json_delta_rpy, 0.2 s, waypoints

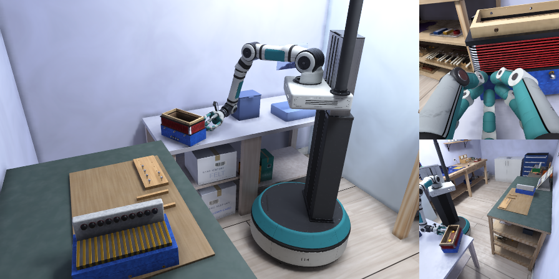R 609 -94 733, 55 81 -21, 31 -43 -85, 17, tips 0 -17 147, 16 -5 147, 10 13 147, -9 13 147, -16 -5 147. Base. Camera 378 1653 1510, 11 -89 -44, -99 -11 -1

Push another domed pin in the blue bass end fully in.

{"arm": {"position": {"x": -5.5, "y": -3.3, "z": -2.9}, "rotation": {"roll": 0.1, "pitch": 0.0, "yaw": 0.1}, "thumb": {"thumb_x": 0.0, "thumb_y": 0.1, "thumb_z": 0.1}, "index": {"index_x": -0.1, "index_y": 0.1, "index_z": 0.0}, "middle": {"middle_x": 0.9, "middle_y": -0.3, "middle_z": 0.6}, "ring": {"ring_x": 0.2, "ring_y": 0.0, "ring_z": 0.0}, "little": {"little_x": 0.1, "little_y": -0.1, "little_z": 0.0}}}
